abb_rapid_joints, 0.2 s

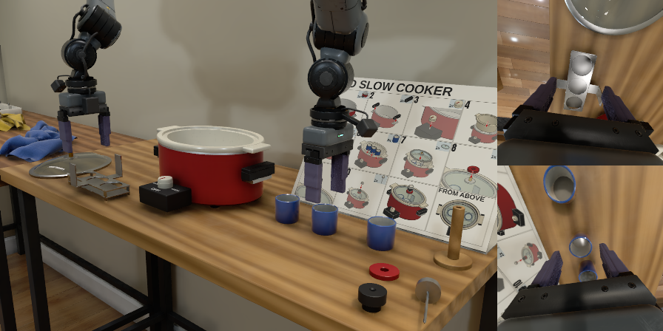R joints 76 70 -121 96 -46 -9 21, 353 -461 81, 0 0 -100, -100 -5 0, 71. L joints 71 16 -129 127 -63 -40 109, 168 106 106, 0 0 -100, 100 2 0, 86. Torso joints 696. Base. Camera -361 -991 369, 67 69 -26, 72 -70 0
T_ROB_R: MoveAbsJ [75.5,69.7,-121.3,95.8,-45.6,-9.0,20.8], vmax, fine, tool0;
T_ROB_R: g_MoveTo 70.8;
T_ROB_L: MoveAbsJ [70.8,15.7,-128.7,126.5,-63.3,-40.5,108.8], vmax, fine, tool0;
T_ROB_L: g_MoveTo 85.8;
Set_torso [696.2];
Set_base [0.0,0.0,0.0];

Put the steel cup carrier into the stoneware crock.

T_ROB_R: MoveAbsJ [75.6,69.8,-121.3,95.9,-45.7,-9.1,20.8], vmax, fine, tool0;
T_ROB_L: MoveAbsJ [70.6,15.8,-128.7,126.3,-63.3,-40.5,108.6], vmax, fine, tool0;
Set_base [-0.2,0.1,0.0];
